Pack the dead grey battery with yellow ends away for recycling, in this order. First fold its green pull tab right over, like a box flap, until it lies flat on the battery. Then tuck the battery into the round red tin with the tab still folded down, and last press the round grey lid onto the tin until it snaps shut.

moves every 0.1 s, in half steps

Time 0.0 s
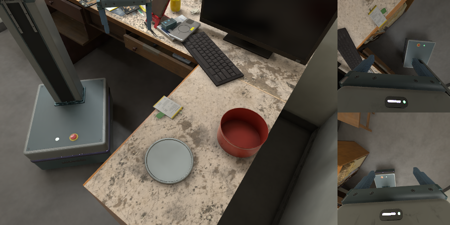C556 R316582264500600500401500486110e305556349 L471604395500600500401500486110e511508466

R497498503 L497496503
R497500503 L499500502e499508502
R499510502e501510498 L499508502e499516502
R499522502e501522498 L500520503e500526500
R499536502e501534498 L500534503e497542503
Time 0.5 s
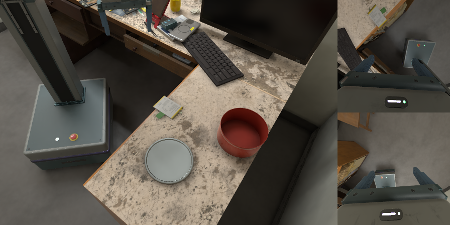C556 R316585264500600500401500486110e305558349 L471606395500600500401500486110e511510466

R499550502e500546500 L497548503e490574515
R499562502e500554500 L497562503e481602529
R497564503e500556500 L497562503e481602526
R497554503e500552500 L499554502e491574511
R496548502e500550497 L499548502e499558502
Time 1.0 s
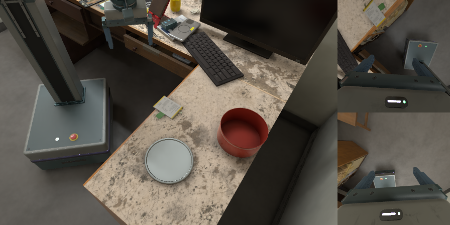C556 R317597264500600500401500486110e305569350 L471619395500600500401500486110e509526470

R497548500e500550497 L499548502e500554500
R497552500e500550497 L497552503e497562503
R499554502e501552498 L497552503e496564505
R497550503e501552498 L497548503e500554500
R497548503e501552498 L499548502e500554500
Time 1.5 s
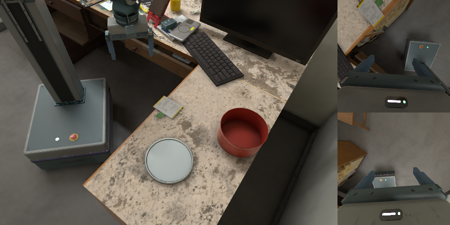C556 R316609264500600500401500486110e305580350 L471630395500600500401500486110e508538470

R497548503e500552497 L499548502e501554498
R499552502e501552498 L499552502e497562503
R499552502e501552498 L499550502e500556500
R499552502e501552498 L499552502e497560503
R499552502e500552497 L497550503e500556500
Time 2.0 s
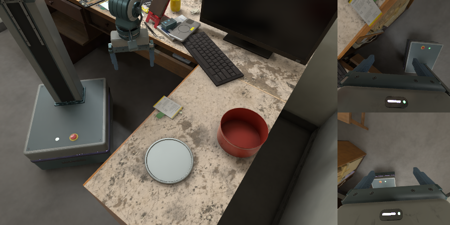C556 R316619264500600500401500486110e305591350 L471640395500600500401500486110e509549469

R497552500e500552497 L497550503e500556500
R497546500e500550497 L497544503e506538490
R496536502e501548496 L499536502e518508473
R497522503e501532496 L499522502e515498476
hold
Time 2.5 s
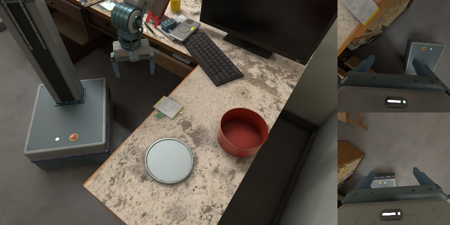C556 R316628264500600500401500486110e305602349 L471650395500600500401500486110e511555466

R499502502
hold
hold
hold
hold
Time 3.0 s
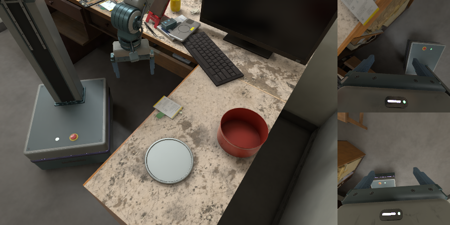C556 R316628264500600500401500486110e305602349 L471650395500600500401500486110e511555466

L515494479500486497460
L528490458500472497460
L537488440501460498460
L540486434501458498500
L541486433503456497460
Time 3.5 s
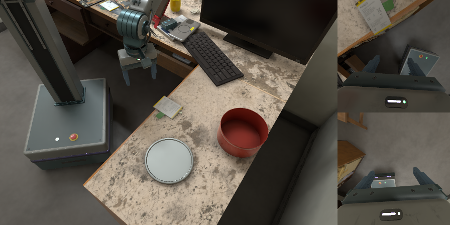C556 R317628264500600500401500486110e305603349 L477648385501600501406501465071e506570468

L539486431501456496473
L538486433501456496500
L540486434501456496500
L541486433501456496500
L541488433501456496500
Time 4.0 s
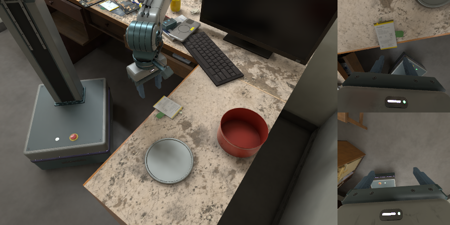C556 R316629264500600500401500486110e305603349 L486646371502600503422504437053e498590460

L541488433501458496500
L538488436501460496500
L526490454501472496500
L512492476500484497500
hold
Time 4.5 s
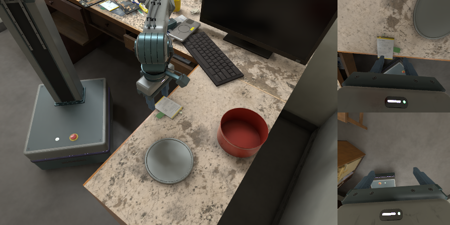C556 R316629264500600500401500486110e305603349 L492645360504600505438506422053e491601448

hold
L499496504
hold
L503512500
L509536495
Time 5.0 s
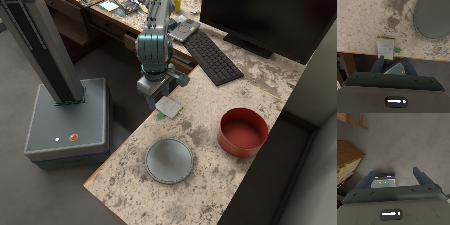C556 R316629264500600500401500486110e305603349 L493645360504600504438506422053e491601448

L514560493
L512570495500498500500
L507566495
L501554498
L500544500
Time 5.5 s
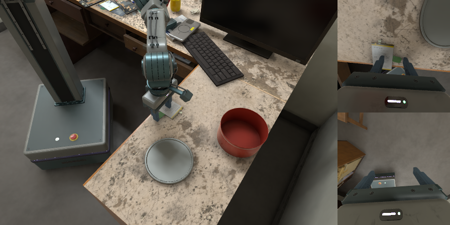C556 R317629264500600500401500486110e305603349 L495658359503600505439506421053e485608447

L497538500496500502500
L499532502
hold
hold
hold
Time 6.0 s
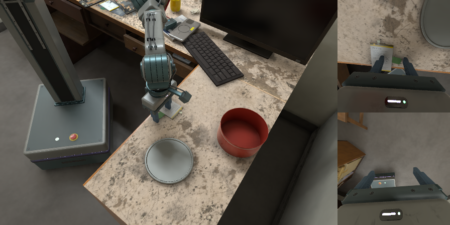C556 R316629265500600500401500486110e305602349 L495660359504600504439506421054e483610446

hold
hold
L500532506496502505460
L502532510496502505460
L504532514496502505460
L504532514
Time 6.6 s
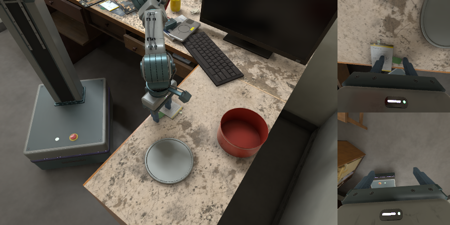C556 R315629264500600500401500486110e305602349 L495660359505600504438506421049e484609447

L504532514
L504532511495500509464
L504530511487502515500
R504496501 L504526511476502522500
L505524512470500527500
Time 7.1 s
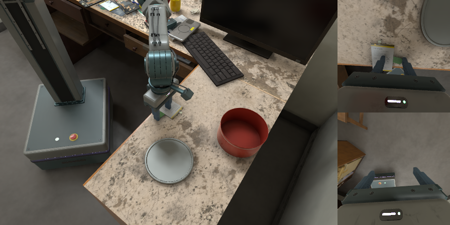C556 R315629264500600500401500486110e305602349 L495659360500600498437498422048e487606450

L505524512464500530500
L505524512463498532500
L505524512466498531500
L507528514476498522500
R508500496
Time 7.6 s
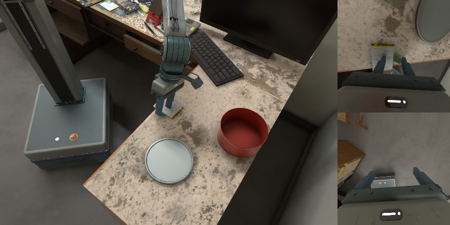C556 R315628265500600500401500486110e305602349 L496657360483595476440470426043e499589461

L505534512
L505536512
R507498501 L507536514
R504496501 L503498497499500502517
hold
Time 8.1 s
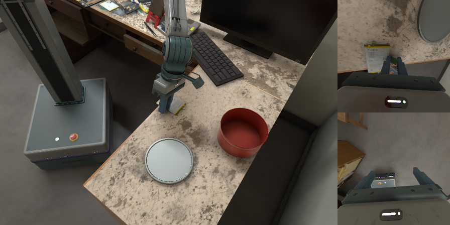C556 R316629264500600500401500486110e305602349 L496658361482595476440470426017e500587463

hold
hold
hold
hold
R499500502 L497500503500496500493
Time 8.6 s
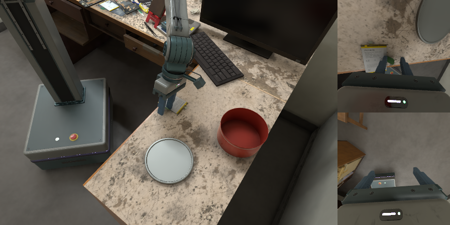C556 R316628264500600500401500486110e305602349 L497657360482595476440470426036e500586462

L497496503504494498500
L498484506516494490500
L504468514528496482500
L524462536536498473500
L542466559537500471500
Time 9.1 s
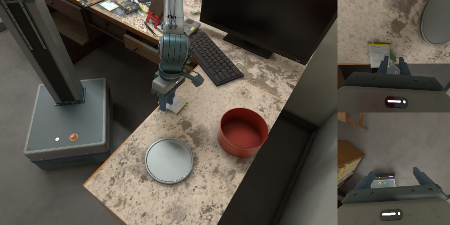C556 R316629264500600500401500486110e305602349 L499653364493599490440488421029e500588459

L537478555528500479500
L523488535
hold
L502498504501500498500
L499498502
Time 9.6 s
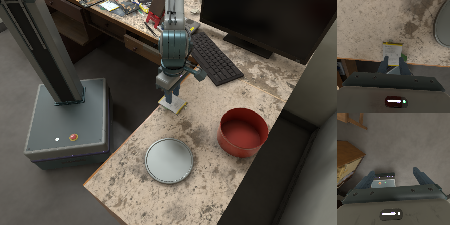C556 R316629264500600500401500486110e305603349 L503651369500600500440500420029e501585459

hold
L496496502500500500516
hold
hold
L499498502
hold
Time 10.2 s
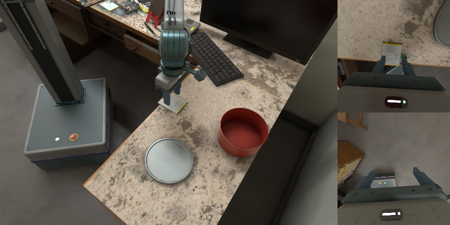C556 R316629264500600500401500486110e305602349 L503652369500600500440500420045e501585459

hold
L492498494501500498500
L478498476505500494500
L473510470508498494500
L477530475
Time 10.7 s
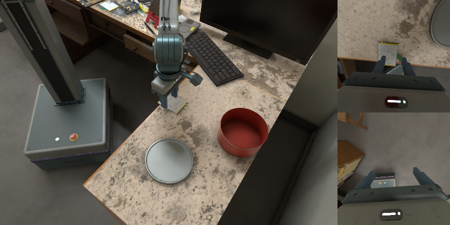C556 R316629264500600500401500486110e305603349 L501653366502600503440504420045e497593456

L488546490
L494548500497500500500
L497542503
L499538504496500502500
L500532506
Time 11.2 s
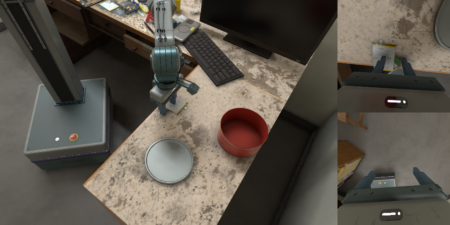C556 R316628264500600500401500486110e305602349 L500660365503600502441503420046e491601454

L504534508
L505534509
hold
hold
hold
L505530509488500511468
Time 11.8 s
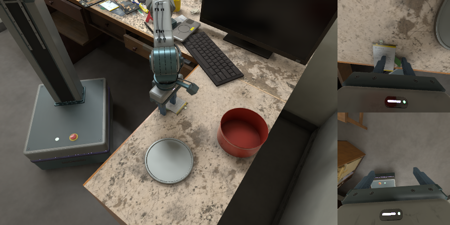C556 R315629264500600500401500486110e305602349 L500660365504600503440504420045e490602453

L505528512482500516500
L507528514480500517500
L507528514484500516500
L508530515488500511500
L504530508488500511500
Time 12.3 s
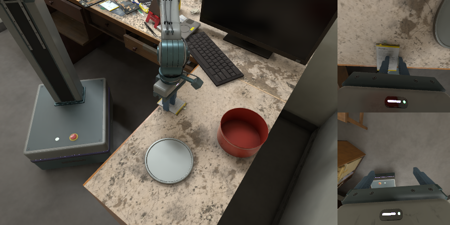C556 R316629265500600500401500486110e305602349 L501659366497600494440493420024e496594459

L505532509
L505532509
L507530511487500512500
L507530511478500520500
L507528511470500527500
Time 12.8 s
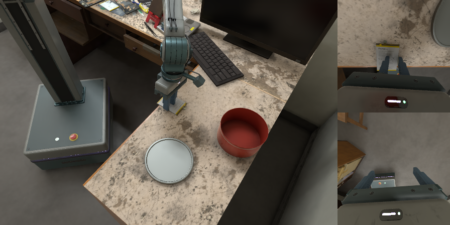C556 R315629264500600500401500486110e305602349 L501659366493599489440487421024e499588461

L508528512470500527500
L508530512478498520500
L507532511487498512500
hold
hold
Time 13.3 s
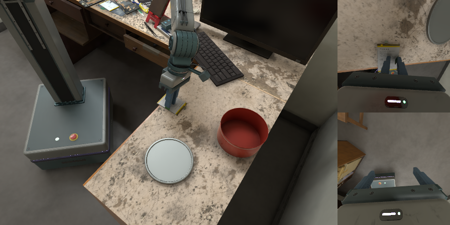C556 R315629264500600500401500486110e305602349 L501658367483595475443469424018e504576466

hold
L503532505500498503505
hold
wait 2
L499524504
L497516503500500503500
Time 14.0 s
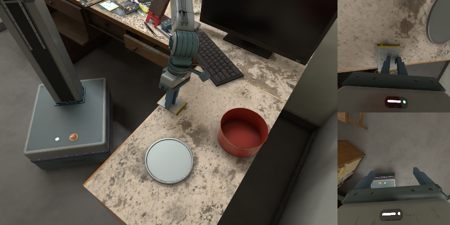C556 R315629264500600500401500486110e305602349 L501658367482595475443469424018e504576466

L497504503502500501500
L497494503506500500500
L501486508516500490500
L505478512528500479500
L507478516534500471500
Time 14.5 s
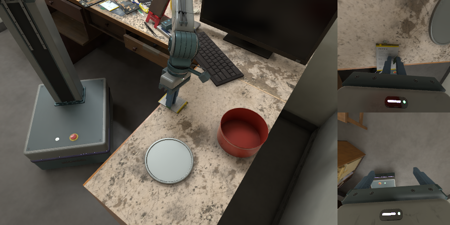C556 R317629264499600500401499486110e305603349 L502657368486598483441478422013e505576464

L509488518536500470500
L509508518526500478500
L508524515
L505534509
L500536506
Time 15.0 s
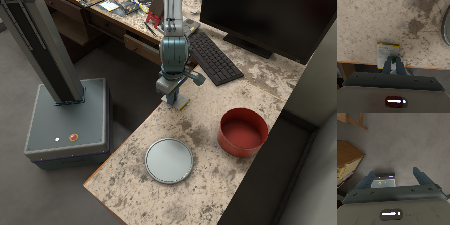C556 R316629264500600500401500486110e305602349 L504658371500600499440500420014e498589461

hold
L500520503
L502510504
L500502506503500500496
L500492506
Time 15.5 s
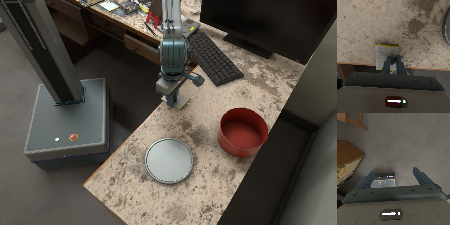C556 R316629264500600500401500486110e305602349 L503659370500600499440499420016e498590460

L500484506
L499482504
hold
hold
hold
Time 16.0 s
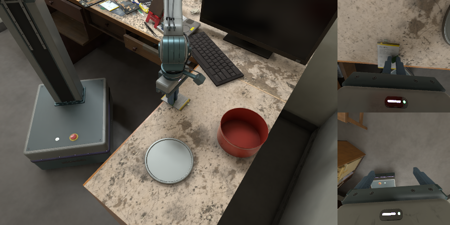C556 R316629264500600500401500486110e305603349 L504657371501600500440500420012e499588461

hold
hold
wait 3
L497494503
hold
hold
